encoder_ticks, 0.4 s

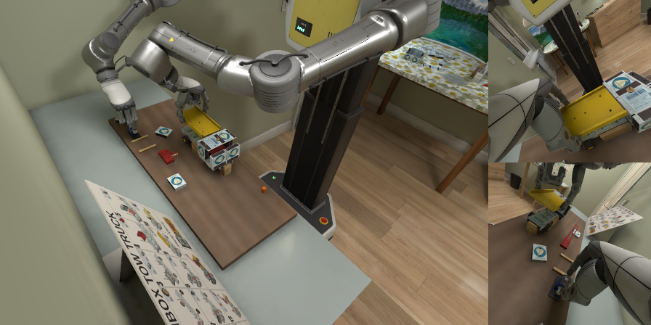R joints 56 59 -68 80 119 -56 -72, 642 -296 921, -1 4 -100, 4 100 4, 15, tips 15 29 134, 17 73 136, 7 47 80, -11 44 71. L joints 75 6 -68 73 108 -98 -93, 490 -134 990, -1 5 -100, 100 8 -1, 44, tips 12 -10 133, 16 -92 135, 7 -49 68, -11 -46 60. Torso joints 845. Base. Camera 879 525 1535, -49 -51 -70, -77 64 7
2685,2718,1275,2964,3405,1406,1229,15,15,29,134,17,73,136,7,47,80,-11,44,71,2898,2112,1276,2882,3272,935,992,44,12,-10,133,16,-92,135,7,-49,68,-11,-46,60,845,0,0,2048

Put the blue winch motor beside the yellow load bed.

2684,2718,1275,2964,3404,1407,1230,14,15,29,134,17,73,135,7,47,80,-11,43,70,2894,2109,1273,2876,3268,935,986,29,13,-30,131,17,-72,133,7,-48,68,-11,-46,60,845,0,0,2048
